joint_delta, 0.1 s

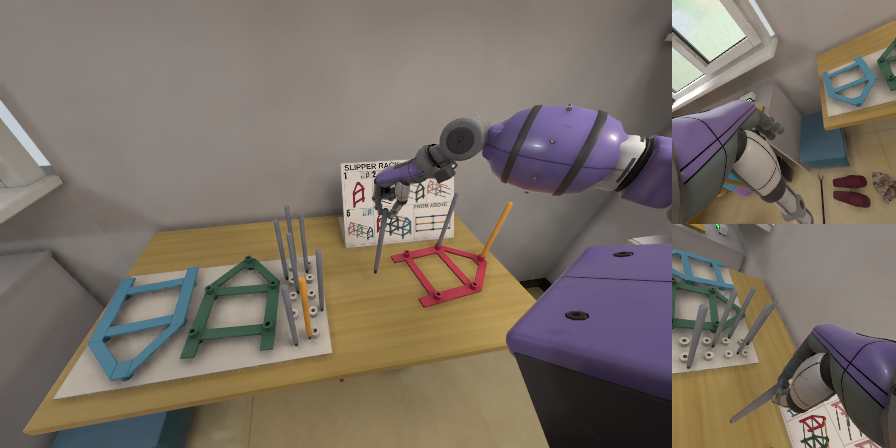R joints 70 93 -50 108 96 -49 -8, 454 -402 269, 4 1 -100, 93 36 4, 0, tips 15 36 125, 16 59 125, 6 44 64, -10 42 57. L joints -1 60 72 125 83 -105 7, 295 456 366, 0 0 -100, -100 0 0, 96, tips 15 12 123, 21 -106 124, 4 -106 125, -13 -107 122. Torso joints 470. Base. Head -34 38. Camera 139 -48 592, 65 -44 -62, -56 -83 0

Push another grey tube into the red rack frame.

R512592438505546558498499t502511496i502488496m500500499r500500500 L500500500500500500500500 B500500500
